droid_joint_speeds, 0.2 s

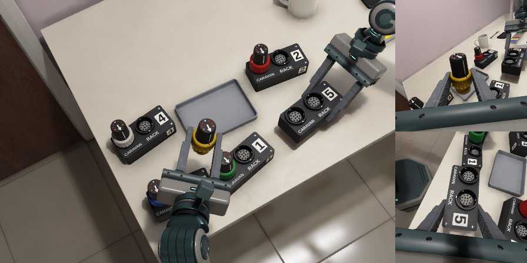R joints -44 57 43 99 -79 78 -78, 337 -592 71, 30 50 -81, 86 -51 0, 70. L joints 34 -11 -50 93 41 -53 153, 540 -366 208, 22 -91 -34, -97 -17 -17, 49. Torso joints 725. Camera 361 -11 1095, 20 -37 -91, -93 -36 -6

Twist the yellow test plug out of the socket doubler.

[0.14, -0.05, -0.30, -0.17, -0.06, -0.14, -0.17, 0.53, 0.07, -0.02, 0.03, -0.29, 0.23, 0.06, -0.16, 0.70, 0.001]
